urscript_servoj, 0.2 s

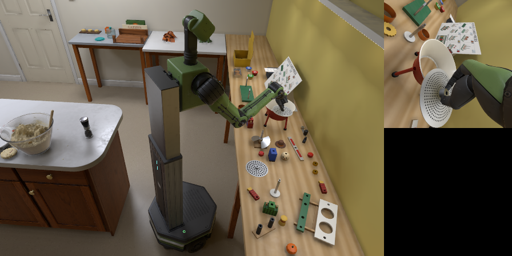R joints 36 -7 86 -79 -49, 672 -107 194, 29 -34 -89, 74 67 -1, 7, tips 16 31 124, 16 62 125, 6 45 63, -10 42 56. Torso joints 825. Base. Camera -482 -1034 1116, 36 69 -63, 89 -46 2
servoj([0.6212, -0.1295, 1.5074, -1.3709, -0.8610])
rq_move(236)
set_thumb([0.016, 0.031, 0.124])
set_index([0.016, 0.062, 0.125])
set_middle([0.006, 0.045, 0.063])
set_ring([-0.010, 0.042, 0.056])
set_torso([0.825])
set_base([0.000, 0.000, 0.0000])

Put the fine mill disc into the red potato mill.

servoj([0.7057, -0.1828, 1.3344, -1.2857, -0.9058])
rq_move(255)
set_thumb([0.016, 0.044, 0.120])
set_index([0.018, 0.049, 0.121])
set_ring([-0.010, 0.041, 0.057])
set_base([0.000, 0.000, -0.0002])
